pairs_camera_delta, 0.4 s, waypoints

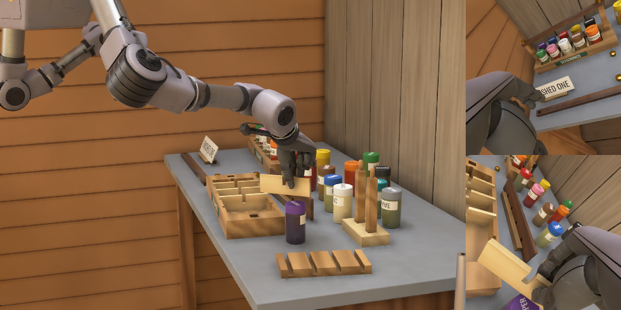R 140 63 1584, 8 96 26, 46 -27 84, 2, tips 15 39 124, 21 56 125, 5 55 125, -12 43 56, -28 40 51. L -316 -191 2148, 3 97 24, -81 16 -56, 96, tips 15 12 123, 26 -105 124, 5 -106 125, -16 -106 122, -40 -102 103. Base. Camera 588, -3 -97 -24

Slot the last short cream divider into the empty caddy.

R: position x=-49 y=+1 z=+83 rotation rx=-1.0 ry=-24.3 rz=-6.3 grip=-1 thumb thumb_x=+5 thumb_y=+32 thumb_z=-16 index index_x=-1 index_y=-18 index_z=-8 middle middle_x=+0 middle_y=-17 middle_z=-9 ring ring_x=+0 ring_y=-1 ring_z=+1 little little_x=+0 little_y=+0 little_z=+0 | L: position x=+0 y=+0 z=+0 thumb thumb_x=+0 thumb_y=+0 thumb_z=+0 | base forward=+0 left=+0 turn_left=+0.0
